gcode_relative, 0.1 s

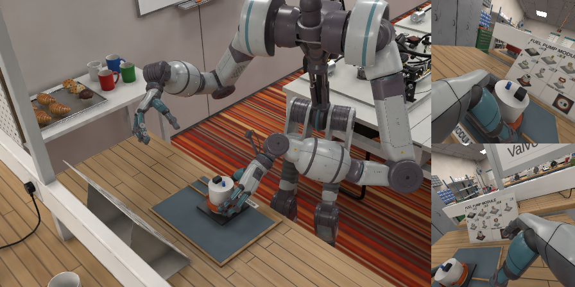R 452 -424 206, 34 68 -64, 89 -45 0, 103, tips 21 -4 153, 30 120 154, 6 119 154. L 543 -140 61, 34 -70 -63, -90 -43 -1, 100, tips 22 2 153, 30 -119 154, 6 -118 155. Camera 1674 485 1175, -72 -40 -57, -45 89 -7

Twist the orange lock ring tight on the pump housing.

T1 G91 G1 X0.0 Y0.0 Z0.0 A0.0 B0.0 C0.0 S103.1
T2 G91 G1 X0.3 Y0.5 Z-0.1 A-0.1 B0.0 C-6.8 S85.1
